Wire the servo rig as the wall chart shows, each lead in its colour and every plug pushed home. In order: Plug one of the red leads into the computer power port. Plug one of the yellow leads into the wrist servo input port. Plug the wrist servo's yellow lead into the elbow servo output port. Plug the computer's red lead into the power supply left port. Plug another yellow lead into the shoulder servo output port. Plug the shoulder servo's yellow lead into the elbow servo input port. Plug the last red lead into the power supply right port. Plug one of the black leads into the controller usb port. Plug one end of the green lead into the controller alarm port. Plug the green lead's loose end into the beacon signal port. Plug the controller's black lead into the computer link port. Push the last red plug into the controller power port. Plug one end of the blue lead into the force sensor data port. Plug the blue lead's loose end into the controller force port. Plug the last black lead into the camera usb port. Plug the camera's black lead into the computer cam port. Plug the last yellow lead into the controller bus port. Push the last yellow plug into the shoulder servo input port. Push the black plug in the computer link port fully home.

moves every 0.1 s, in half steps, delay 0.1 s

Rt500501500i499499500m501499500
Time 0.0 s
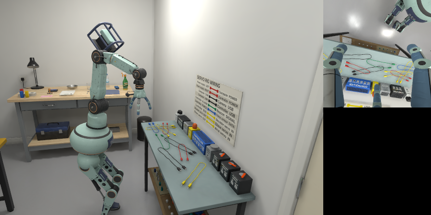C518 R464618590500600500502500600142t500418647i571541647m429541647e390532629

Rt500503500i495497501m505497501
Rt500521506i480488506m520488506
Rt500530507i480488505m520488505
Rt500530505i479488503m521488503
Rt500534499i479488501m521488501
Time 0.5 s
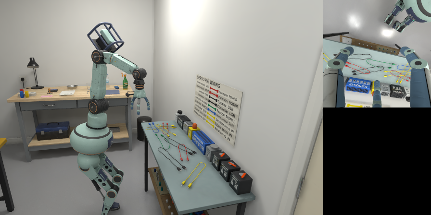C518 R464618590500600500502500600111t500437652i555532651m445532651e390532629

Rt500537493i479489499m521489499
Rt500536488i480489497m520489497
Rt500533483i480489496m520489496
Rt500530479i485491496m515491496
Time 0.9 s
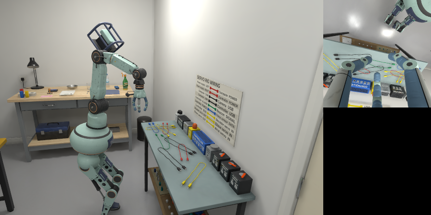C518 R464618590500600500502500600042t500483647i530518651m470518651e390532629

Rt500525477
Rt500520479
Rt500516481i498499499m502499499
Rt500509483
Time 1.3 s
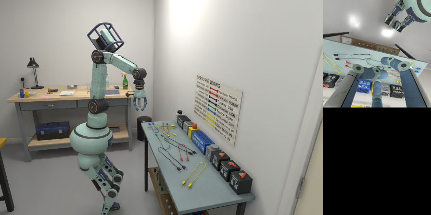C518 R464618590500600500502500600021t500519620i516509647m484509647e390532629

Rt500504490 B500499501
Rt500501495 B501496502
Rt500500496 B503491504
Rt500500496 B505487507
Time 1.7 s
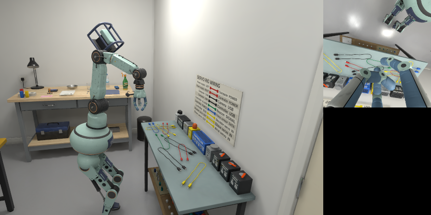C518 R464618590500600500502500600026t500528604i515509647m485509647e390532628

B507483509
B508479511
B509476513
B510473515
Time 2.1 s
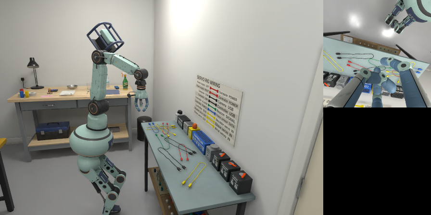C518 R467618584500600500500500600026t500528600i515509647m485509647e392532621

B511470516
Rt500500501 B511468517
B512466519
Rt500500502 B513465520
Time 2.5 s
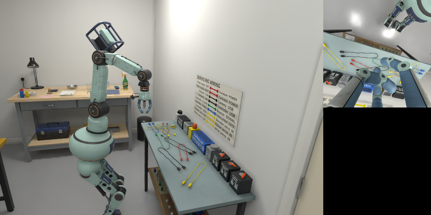C518 R474618575500600500495500600026t500528600i515509647m485509647e397532608

B514464520
B514463520
Rt500500501 B514463519
B514463520
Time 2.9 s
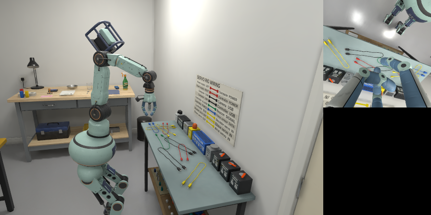C518 R483618564499600500488500599026t500528602i515509647m485509647e404532593

B513465519
B512466518
B512468517
B511471516
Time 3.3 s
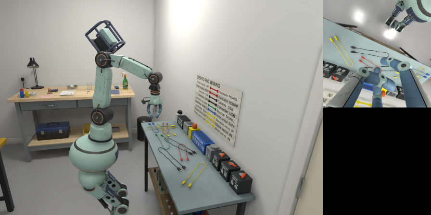C518 R492618554499600500483500598026t500528603i515509647m485509647e412532578

B510473515
B509476513
B507480511
B506483509
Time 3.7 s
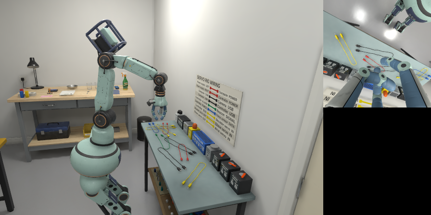C518 R500618547499600500478500598026t500528603i515509647m485509647e419532567

B505487507
B503491505
B501495503
hold
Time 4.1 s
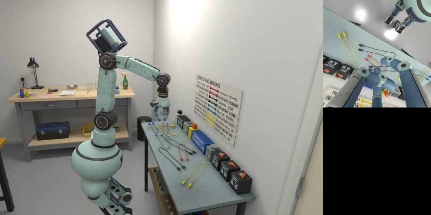C518 R504618543499600500476500597026t500528603i515509647m485509647e422532562

hold
hold
hold
hold
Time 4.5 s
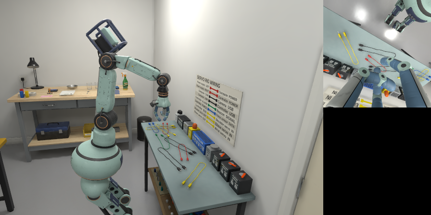C518 R504618544500600500476500597026t500528603i515509647m485509647e422532561

hold
hold
R499512512496492502500
R501526524492482502500
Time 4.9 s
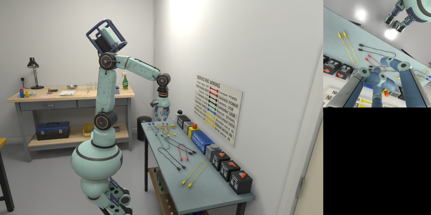C518 R504618543500600500476500597026t500528603i515509647m485509647e422532561

R502538535488476502500
R501544540488472502500
R499546541488468502500
R499546541488466502500
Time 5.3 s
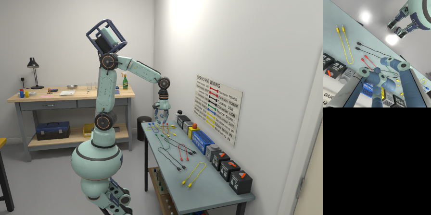C518 R504626550498600492459507591026t500528603i515509647m485509647e424533561

R500546543488468502500
R500546543489468501500
R500546543488466499500
R500544543490466498500
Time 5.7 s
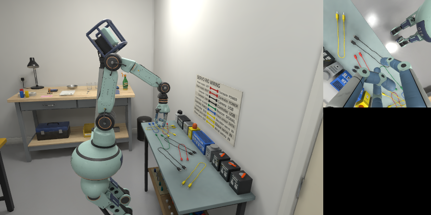C518 R504636559500598481437514577026t500528603i515509647m485509647e428533561

R499540546492466497500
R500536547492466497500
R498532548494466497500
R498530548495464496500
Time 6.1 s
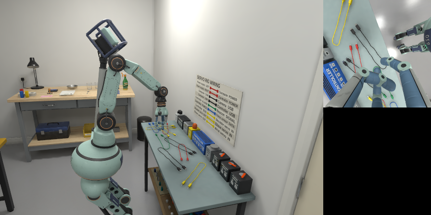C518 R505645569507596474420521556026t500528603i515509647m485509647e433534563

R498526548495464496500
R498524553497466495500
R499520555499466494500
R499516555500466491500
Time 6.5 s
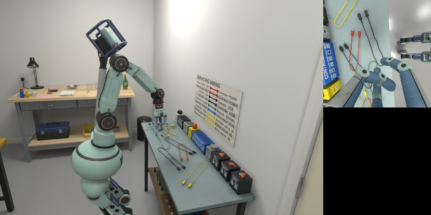C518 R505651580517595474409525532026t500528603i515509647m485509647e435535565

R498512557502466490500
R498508560504466491500
R498504562504466491500
R499502564504466491500
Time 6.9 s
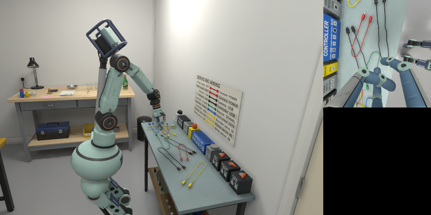C518 R505654593530593480405532507026t500528603i515509647m485509647e436535568

R499500566506466490500
R499500568508466489500
R499500571508466489500
R500500572507466492500
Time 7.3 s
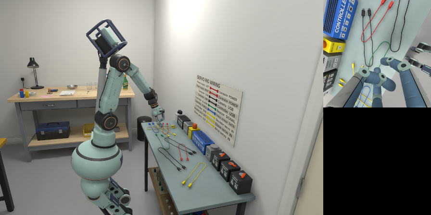C518 R505654608540591493409539484026t500528603i515509647m485509647e436536569

R500500574507466492500
R500500574509466491500
R501500579509464491500
R502502580510466493500
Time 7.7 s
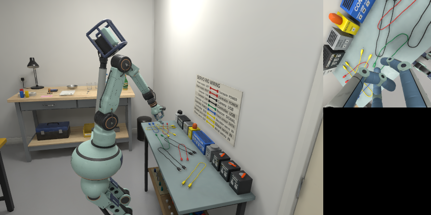C518 R506654625546588508419546464026t500528603i515509647m485509647e437536573

R501500583511466492500
R502500585511466492500
R502500585511466494500
R503500587511466494500
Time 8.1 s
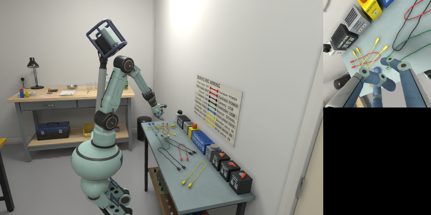C518 R506654644547584526434554448026t500528603i515509647m485509647e441539578

R503504588511466494500
R503508588509464495500
R506518585507464496500
R507528582508464498500
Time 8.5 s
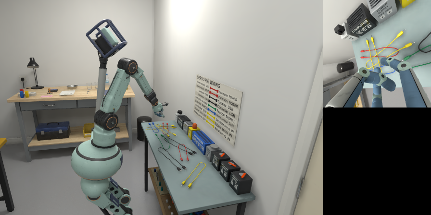C518 R506655664541580543451559436026t500528603i515509647m485509647e446543586

R508538579507464501500
R508548575503466501500
R507562569501464502500
R508570563500464504500
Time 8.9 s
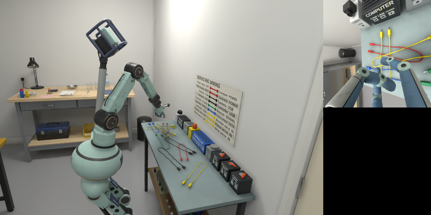C518 R506664682527579555470562427026t500528603i515509647m485509647e455552598

R507574557500468504500
R506572551499470503500
R506560542499474503500
R506550533499480503500
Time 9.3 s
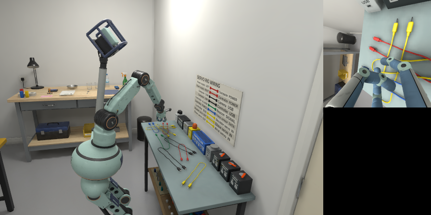C518 R506680695510580559488560421026t500528603i515509647m485509647e464567609

R505538522500486500500
R503526514502490499500
R502512508
R502504504500498500500
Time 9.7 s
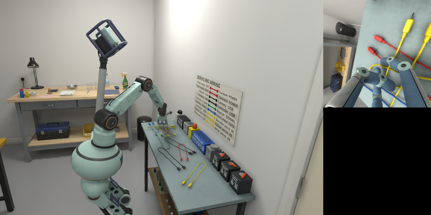C518 R507689700502580560497560420026t500528603i515509647m485509647e469577614

hold
hold
R501498506499500503500
R503494514497498504500
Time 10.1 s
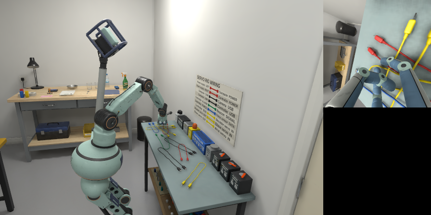C518 R507690701501580560498560420026t500528603i515509647m485509647e469578615

R505494522493496504500
R506494524490498503500
R506494524489498501500
R505494522488498499500
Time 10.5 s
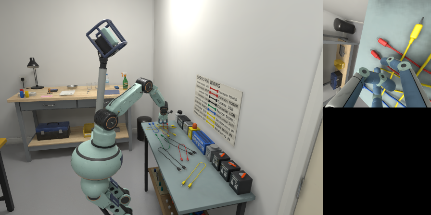C518 R508689705498583556498556417026t500528603i515509647m485509647e469580617

R504498521487500498500
R504504516489502497500
R503514510494502497500
R500524504
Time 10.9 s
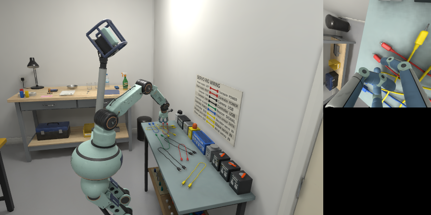C518 R509689709499588548499548412026t500528603i515509647m485509647e468584621

R501524502
R500516500500500500500
R500508500
hold
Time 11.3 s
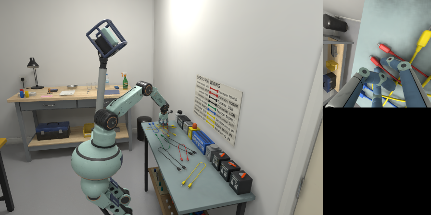C518 R509693710500588547499547412026t500528603i515509647m485509647e469587622

R500500500
hold
Ri492495500m508495500
Ri483490490m517490490
Ri483490490m517490490
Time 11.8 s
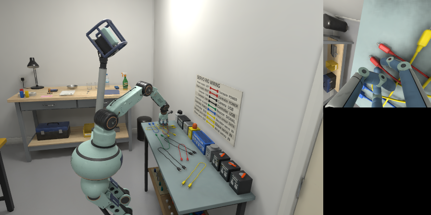C518 R509693710500588547499547412024t500528603i514508647m486508647e469588622

Ri483491489m517491489
Ri481495488m519495488
Ri480498488m519498488
Rt500500498
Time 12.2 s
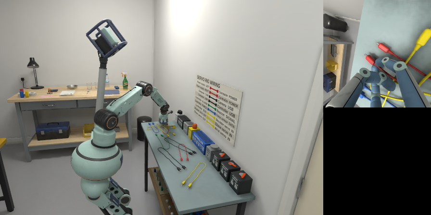C518 R509693710500588547499547412014t500528603i509499643m491499643e469588622

Rm519499489
Ri481499489
hold
hold
R500480500505508502500
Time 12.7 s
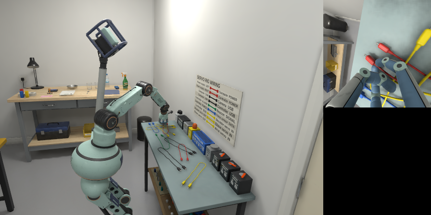C518 R509693710500588547499547412014t500528601i508499643m491499643e469588622

R499460498511516503500
R500458496515522503500
R504468491518528504500
R512478485515532503500
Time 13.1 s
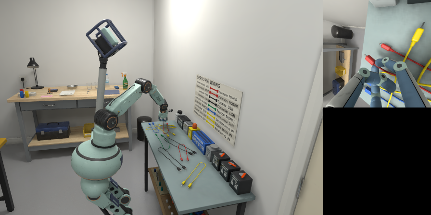C518 R509686709505583555486555418014t500528601i508499643m491499643e467581619

R519486476511534503500
R524492469507536501500
R527496465504536498500
R528498463502536499500
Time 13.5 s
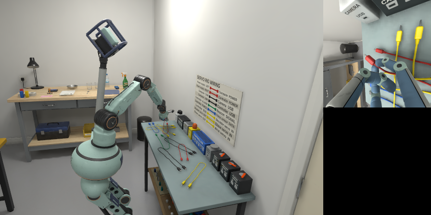C518 R514683704519579558465561429014t500528601i508499643m491499643e466575615

R527500461501536497500
R530500462498536496500
R530502462496536497500
R530502462495538498500
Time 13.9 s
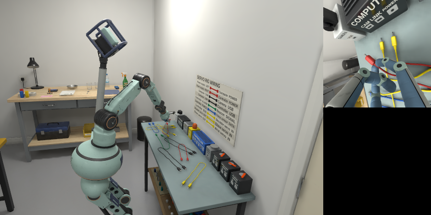C518 R521683695536578551448562441014t500528601i508499643m491499643e465571613

R531502464493538499500
R529502469492536502500
R527504474492536502500
R527506479493536504500
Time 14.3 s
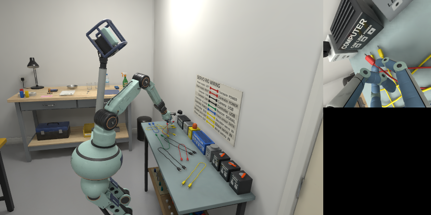C518 R528683687547581535433559455014t500528601i508499643m491499643e464571613

R526510484492534506500
R523510492495530507500
R519510497497526508500
R514510502497520508500
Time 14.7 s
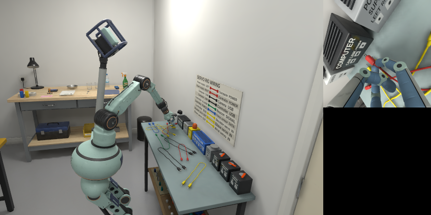C518 R534685684550584520421554471014t500528601i508499643m491499643e465575616

R510508502498516505500
R505504502
R501500502500502500500
hold
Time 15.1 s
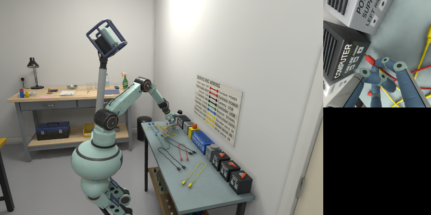C518 R536687684549586514417551478014t500528601i508499643m491499643e466579618

hold
R513508507499502498500
R524514515499504498500
R523512513
R520504508
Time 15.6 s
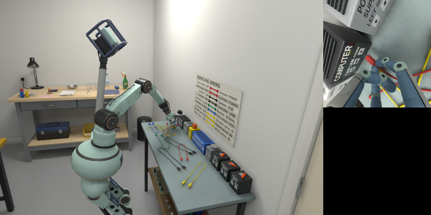C518 R538688685549586513417551479014t500528601i508499643m491499643e467582620

R517500502
R513500502
R508500503
hold
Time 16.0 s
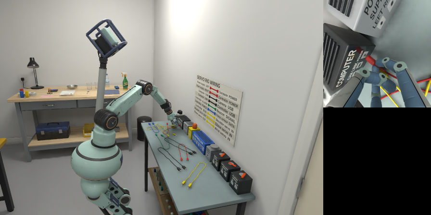C518 R541689686549586513417551479014t500528601i508500643m491501643e469585621

R504500500
hold
hold
hold
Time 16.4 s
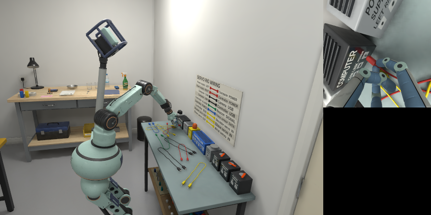C518 R542689686549586513417551479014t500528601i508501643m491501643e469585621

R507500501
R513498500
R513496500
R511494503
R511496508
